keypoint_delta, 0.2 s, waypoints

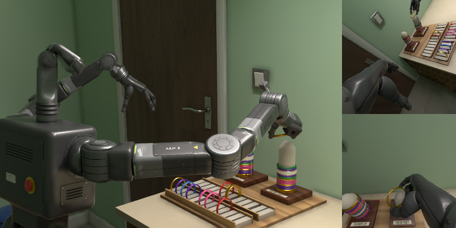R 370 451 1610, -17 79 58, 96 -1 30, 42, tips 15 8 125, 15 86 125, 6 45 62, -10 43 56, -22 41 51. L -145 397 1867, 0 100 0, -99 0 -11, 96, tips 15 12 123, 21 -106 124, 4 -106 125, -13 -107 122, -28 -104 102. Base. Camera 691, -1 22 98, 100 3 0

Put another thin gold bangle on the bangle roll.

R521509487513489519485490508t501512499i501488499m500500500r500499500l500500500 L500500500 B500500500
